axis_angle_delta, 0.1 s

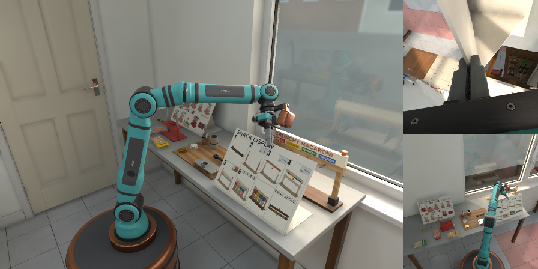R 678 -324 261, -24 -61 -75, 82 29 -50, 2. Base. Camera 98 -1203 779, 27 87 -42, 95 -31 -2

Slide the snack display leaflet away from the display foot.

position: -3.1 -1.1 0.1; rotation: 0.65 -0.49 -0.59 0.1; gripper: 0.0
base: 0.0 0.0 0.0
